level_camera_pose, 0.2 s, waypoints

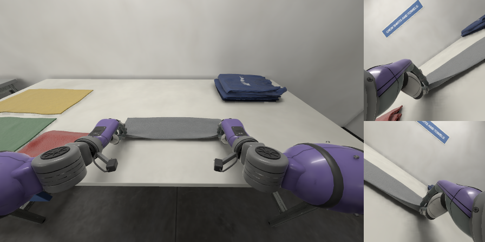R 149 339 319, 0 85 53, 0 -53 85, 2, tips 17 42 123, 21 59 126, 4 58 126, -12 53 122. L -226 339 319, 0 85 53, 0 53 -85, 2, tips 16 -42 122, 21 -59 125, 4 -59 125, -13 -54 122. Base. Head 0 40. Camera 1168, 0 64 76, 100 0 0
R537585330500585553500447585002t500500500i500500500m500500500r500500500 L443585330500585553500553415002t500500500i500500500m500500500r500500500 B500500500 E500500

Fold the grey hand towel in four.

R537586328500584554500446584000t500511496i500489496m500495497 L443586328500584554500554416000t501490496i500508497m500505498r500499500
